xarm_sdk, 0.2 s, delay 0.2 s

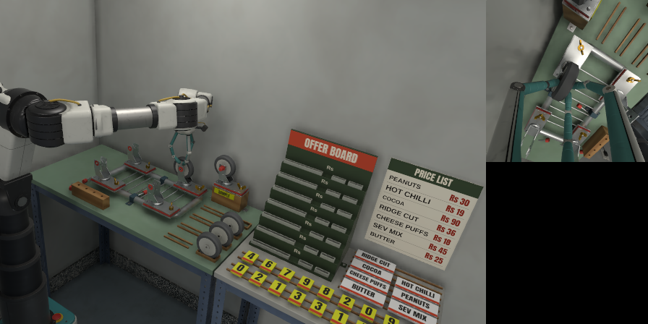R 656 -213 154, 0 0 -100, -100 0 0, 22, tips 0 -24 200, 10 10 198, -11 10 198. Base. Camera -636 -1120 981, 81 39 -45, 49 -86 13
arm.set_servo_cartesian([656.3, -212.9, 153.7, -179.7, 0.0, -89.9])
arm.set_gripper_position(107)
arm.move_thumb(0.0, -23.9, 199.7)
arm.move_index(10.1, 9.6, 197.9)
arm.move_middle(-10.9, 9.6, 197.7)
base.move(0.0, 0.0, 0.0)

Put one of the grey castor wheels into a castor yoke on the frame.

arm.set_servo_cartesian([656.0, -213.1, 153.0, -179.7, 0.0, -89.9])
arm.set_gripper_position(104)
arm.move_thumb(0.0, -24.0, 199.7)
arm.move_index(9.7, 10.8, 197.4)
arm.move_middle(-10.0, 10.8, 196.9)
base.move(0.1, 0.0, 0.0)
